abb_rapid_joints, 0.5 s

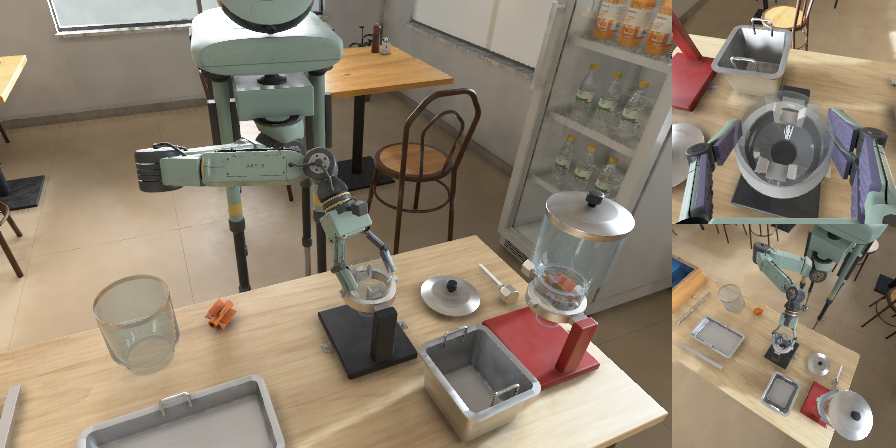R joints 61 102 -74 132 69 -66 -119, 735 107 942, 70 26 -67, 34 -94 0, 89. Torso joints 568. Camera 1397 -135 1554, -80 20 -57, 24 97 1
MoveAbsJ [60.6,101.7,-73.8,131.5,68.9,-66.5,-119.3], vmax, fine, tool0;
g_MoveTo 89.0;
Set_torso [568.0];

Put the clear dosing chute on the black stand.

MoveAbsJ [60.5,101.7,-74.2,131.9,68.0,-66.8,-118.3], vmax, fine, tool0;
g_MoveTo 106.1;
